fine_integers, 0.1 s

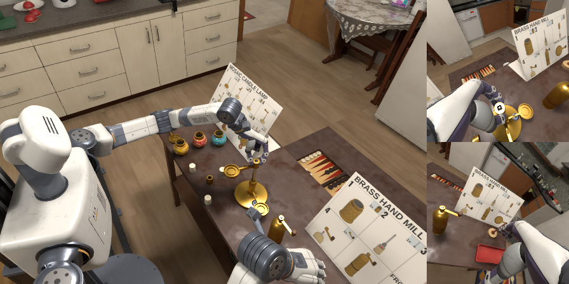R 600 -291 311, 0 0 -100, 100 0 0, 96, tips 15 -12 123, 21 106 124, 4 106 125, -13 107 122, -28 104 102. L 660 133 225, -10 -43 -90, -99 -7 14, 18, tips 15 -30 124, 24 -62 125, 6 -64 125, -10 -43 56, -22 -42 50. Base. Camera 360 -503 1044, 15 68 -72, 98 -21 0
59995,-29096,31099,-22214,-22214,6,9600,1495,-1204,12306,2111,10565,12424,395,10633,12532,-1254,10669,12163,-2813,10436,10223,65982,13347,22518,20276,-18230,3075,1801,1500,-2978,12435,2389,-6166,12531,627,-6391,12520,-1014,-4301,5558,-2181,-4201,5046,0,0,0

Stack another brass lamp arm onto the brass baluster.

59979,-29096,31107,-22214,-22215,10,9600,1492,-1200,12307,2113,10562,12425,393,10631,12533,-1256,10666,12164,-2814,10435,10224,65880,13367,19219,20261,-18210,3045,338,1911,-5385,11607,2192,-5068,12146,572,-5223,12036,-1027,-4326,5526,-2139,-4200,5046,3,-9,0
